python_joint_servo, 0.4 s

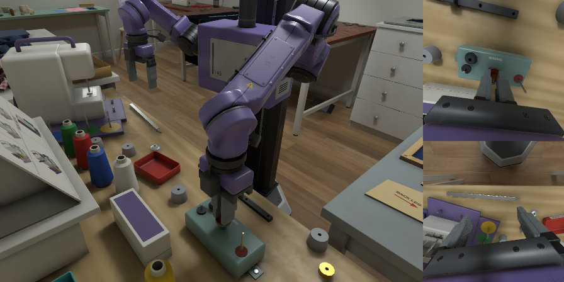R joints 152 51 49 126 -25 -98 87, 379 -190 163, 0 0 -100, 0 100 0, 94. L joints 132 17 6 67 5 -78 10, 613 343 83, 0 0 -100, 19 98 0, 14. Torso joints 563. Base. Camera 932 574 498, -65 -54 -53, -64 77 1
right.servo_j([2.656, 0.898, 0.849, 2.192, -0.436, -1.706, 1.525])
right.gripper.move(0.094)
left.servo_j([2.300, 0.288, 0.100, 1.162, 0.090, -1.358, 0.171])
left.gripper.move(0.014)
torso.move(0.563)
base.move(0.000, 0.000, 0.000)

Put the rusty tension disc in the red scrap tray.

left.servo_j([2.360, 0.279, 0.105, 1.131, 0.137, -1.473, 0.212])
left.gripper.move(0.010)
